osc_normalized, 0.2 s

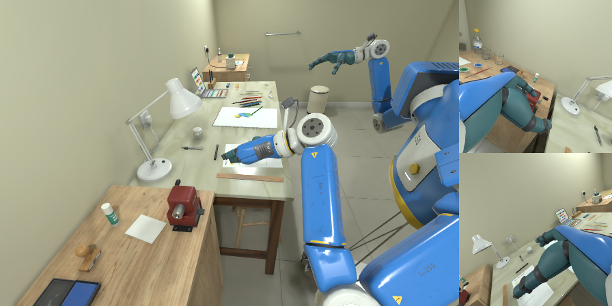R 405 -423 345, 53 74 -42, 83 -56 4, 96, tips 15 -12 123, 21 106 124, 4 106 125. L 581 157 260, 66 -53 -53, -57 -82 10, 39, tips 15 -9 124, 16 -84 125, 6 -44 74. Base. Camera 397 600 598, 34 -74 -58, -92 -39 -5

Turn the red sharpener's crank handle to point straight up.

[0.000, 0.000, 0.000, 0.000, 0.000, 0.000, -1.00, 0.000, 0.000, 0.000, 0.000, 0.000, 0.000, 0.000, 0.000, 0.000, 0.163, 0.004, -0.066, 0.235, -0.008, -0.056, 0.68, 0.006, -0.117, -0.018, 0.005, 0.109, -0.012, 0.000, 0.000, -0.012, 0.000, 0.000, 0.000]
